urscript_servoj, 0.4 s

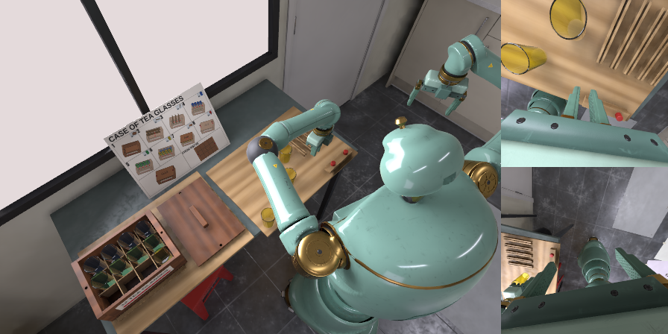R joints 140 78 -97 122 -124 147 -143, 341 -361 316, 1 1 -100, -74 -67 -1, 110. L joints 105 4 -102 85 130 -100 136, 460 -29 115, -3 6 -100, 43 -90 -7, 18. Torso joints 302. Base. Camera -44 430 1066, 49 -18 -85, -41 -91 -5
servoj([2.4459, 1.3571, -1.7008, 2.1238, -2.1580, 2.5703, -2.4989]) # right
rq_move(0) # right
servoj([1.8403, 0.0626, -1.7766, 1.4779, 2.2640, -1.7421, 2.3712]) # left
rq_move(214) # left
set_torso([0.302])
set_base([0.000, 0.000, 0.0000])

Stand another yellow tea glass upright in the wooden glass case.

servoj([2.4463, 1.3637, -1.7067, 2.1189, -2.1649, 2.5705, -2.5114]) # right
servoj([1.8386, 0.0527, -1.7768, 1.4651, 2.2665, -1.7449, 2.3691]) # left
set_base([-0.021, 0.069, 0.0700])
